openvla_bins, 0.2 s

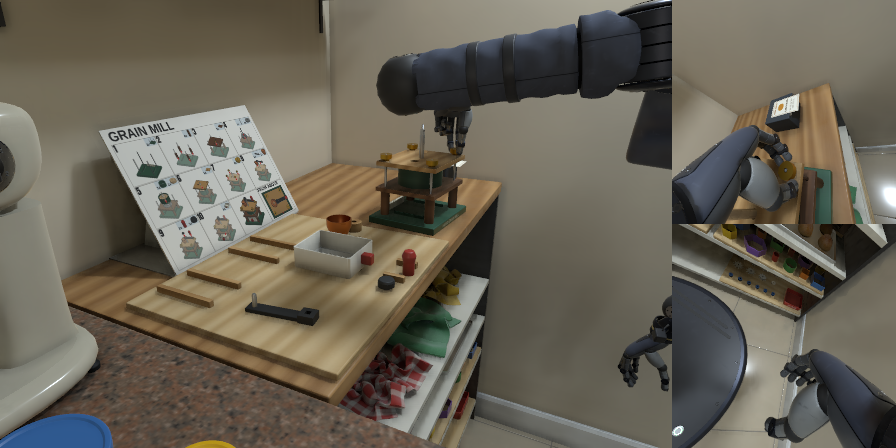R 791 405 1223, 25 97 6, -60 11 79, 60, tips 15 9 125, 21 84 126, 4 85 125, -12 85 122, -28 87 109. L 292 -184 1159, 2 94 34, 1 34 -94, 26, tips 16 -26 124, 24 -67 125, 6 -68 125, -10 -41 61, -22 -40 56. Camera 1308, -1 -94 -35

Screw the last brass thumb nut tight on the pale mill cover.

128 128 128 128 128 128 160 128 128 128 128 128 128 128 128 128 128 128 128 128 128 128 128 128 128 127 51 101 69 128 128 128 128 128 128 128 128 128 128 128 128 128 128 129
